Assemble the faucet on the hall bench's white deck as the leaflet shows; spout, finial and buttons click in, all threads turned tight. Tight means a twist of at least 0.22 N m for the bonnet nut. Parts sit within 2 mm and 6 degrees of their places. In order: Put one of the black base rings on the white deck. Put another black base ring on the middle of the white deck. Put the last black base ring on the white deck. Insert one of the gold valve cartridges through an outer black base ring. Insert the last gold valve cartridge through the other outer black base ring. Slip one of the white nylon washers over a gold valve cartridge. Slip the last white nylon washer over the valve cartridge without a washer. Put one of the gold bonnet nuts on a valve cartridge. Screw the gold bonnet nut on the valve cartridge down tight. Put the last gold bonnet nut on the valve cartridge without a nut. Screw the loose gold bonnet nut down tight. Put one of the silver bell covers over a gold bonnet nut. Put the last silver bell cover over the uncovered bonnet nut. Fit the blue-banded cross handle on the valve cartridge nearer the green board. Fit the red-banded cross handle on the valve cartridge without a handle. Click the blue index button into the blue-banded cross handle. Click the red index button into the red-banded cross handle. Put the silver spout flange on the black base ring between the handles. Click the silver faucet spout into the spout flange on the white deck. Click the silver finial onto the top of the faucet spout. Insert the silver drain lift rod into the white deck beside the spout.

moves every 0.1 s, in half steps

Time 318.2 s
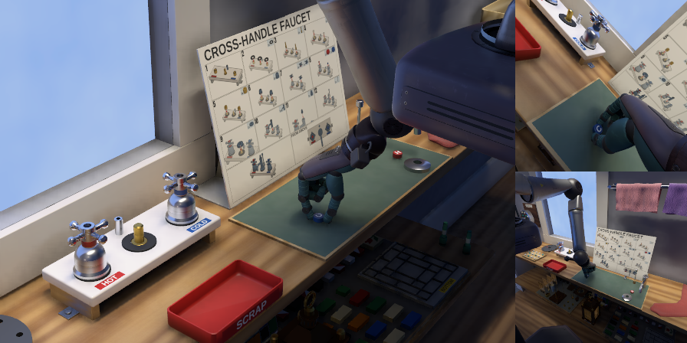C528 R529679547500600500407500537007t515530625i516560626m506544574r490540566l479539560e519550536

Rt501513496i502487495m500500497r500500497
Ri502488496m500500497l501500497
Rm500500497r500500497
R502498500m500500497r500500497l501500497
R500494498m500500497r500500497
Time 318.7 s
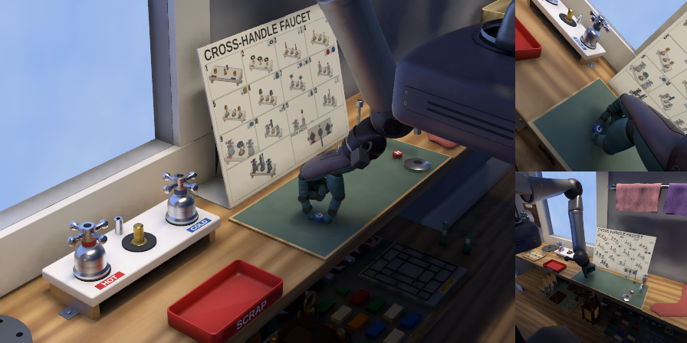C528 R530679547500600500407500537006t515530624i516560626m506544569r490540562l479539556e519550536

R496478497
R486462496m500500497r500500497l500500498
R465444490500498500500e482438471
R442434483500494500500
R415430474500492500500t502512496m500500497r500501498l500501498
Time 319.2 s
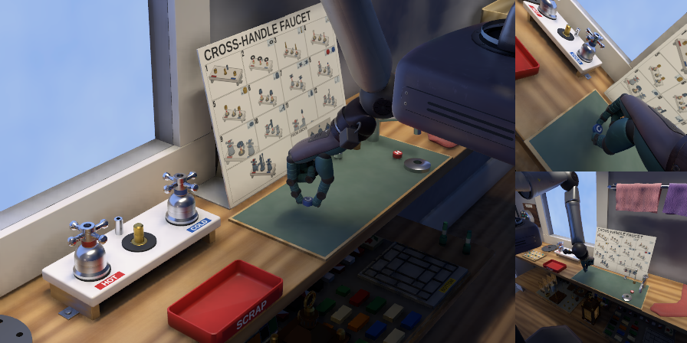C528 R522669545500600500406500535006t515530624i516560626m506544566r491540559l479539553e516540531

R399432470500492500500
R390438468500492500500
R386442466498492500500m500501498r499501499l500501499e485420431
R382444465498492500500
R382446465500492500500
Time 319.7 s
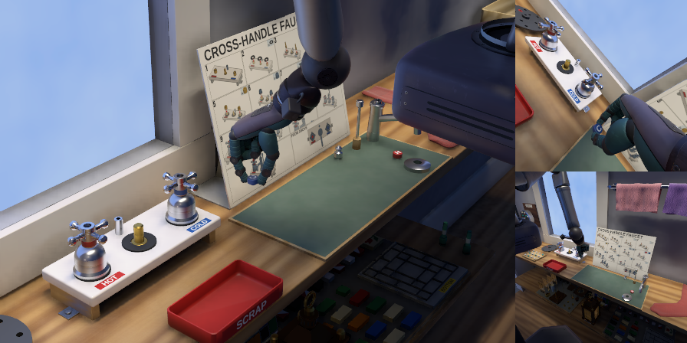C528 R497655538500600499404500529007t516531624i516560626m506545563r490541557l478541551e512521517

R384448468500492502500t501511497r500502499l500501500
R392450469500492502500
R401458472500492502500
R417468477500492500500
R438484482500494500500
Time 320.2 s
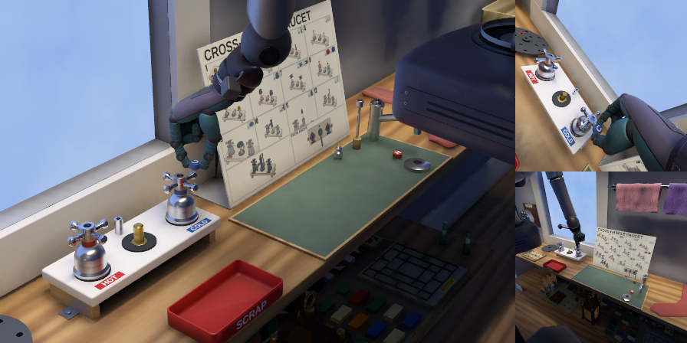C528 R475645532500600499403500523007t516531624i516560626m506545563r490543556l478542551e513510508

R457498487
R477506492
R490510496
hold
hold
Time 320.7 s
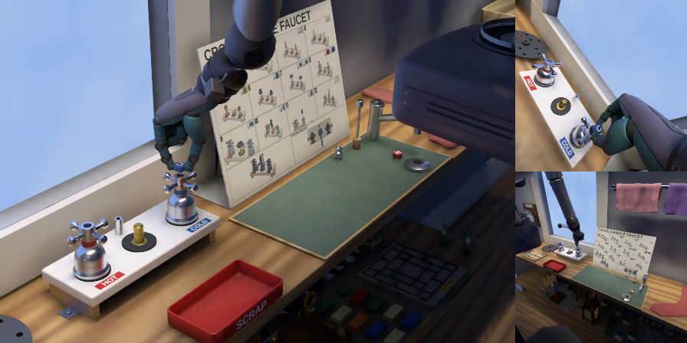C528 R470646531500600499402500522007t516531624i516560626m506545563r490543556l478542551e512511507

hold
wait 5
R502504500
R502506500
R502510502
R502512500502500502500
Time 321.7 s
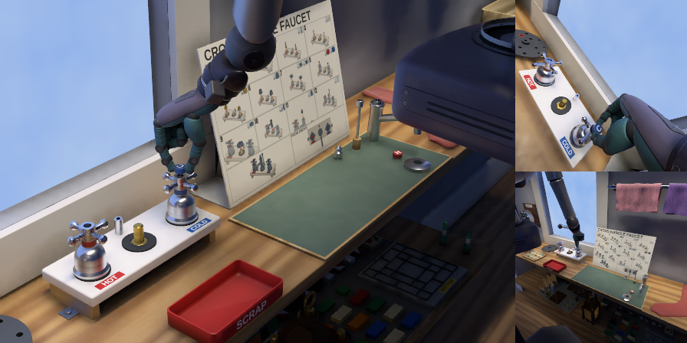C528 R470647531500600499402500522007t516531624i516560626m506545563r490543556l478542551e511512507

R502512500
hold
R502506500500500500500
hold
hold
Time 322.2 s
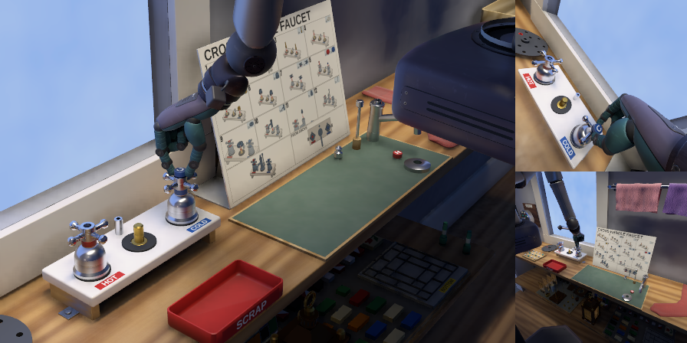C528 R470649531499600500402499522007t516531624i516560626m506545563r490543556l478542551e510514507

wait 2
Rt500514496i502486495
R502504500t501518494i503482493
R502506500t501519494i503481493
R502508500
R502510500
R502512500
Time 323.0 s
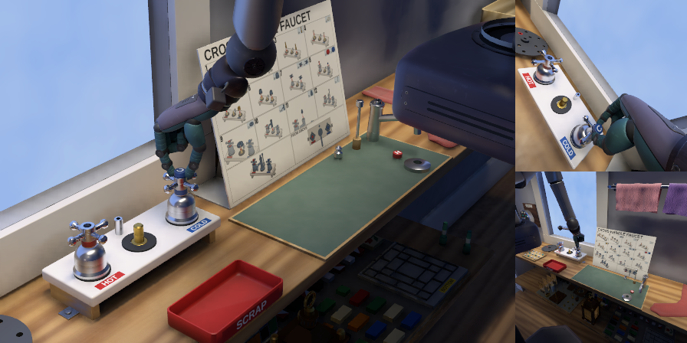C528 R470649531499600500402499522006t515531624i516559626m506545563r490543556l478542551e510514507

R502514500
R502516498
R502518498
R502520500
R502502500
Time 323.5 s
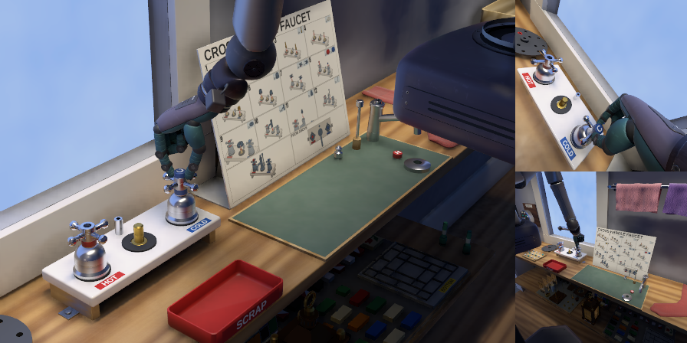C528 R470650531499600500403499522007t515530624i516559625m506545563r490543556l478542551e510515507

hold
hold
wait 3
R502502500
hold
hold
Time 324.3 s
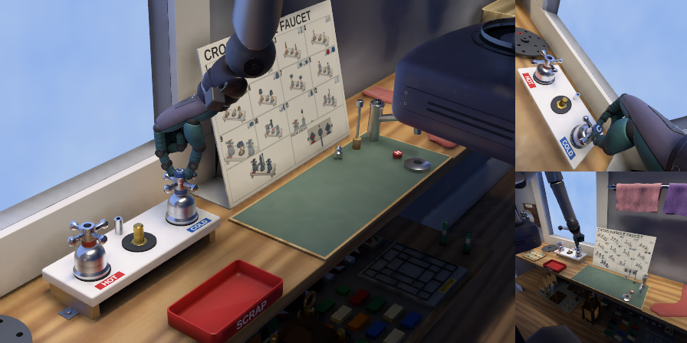C528 R470649532499600500402499522006t515531624i516559626m506545563r490543556l478542551e510514507

hold
R502502500
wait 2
Ri503481492
Rt501517495i503483493
Rt500508498i501492497
Rt500499500i500501500
Rt500498500i500503500
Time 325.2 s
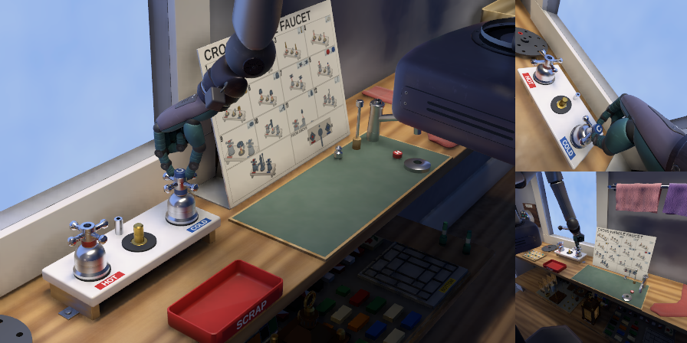C528 R470649532499600500402499522009t515529624i515560626m507545563r490543556l478542551e510514507

Rt500496500i499504500
Rt500493500i499510500m500500502r500499502l500499501
Rm500499507r500498506l501498505
Rt500498500i500505500m500499505r500499505l500499503
Rm500499507r500499503l501498505
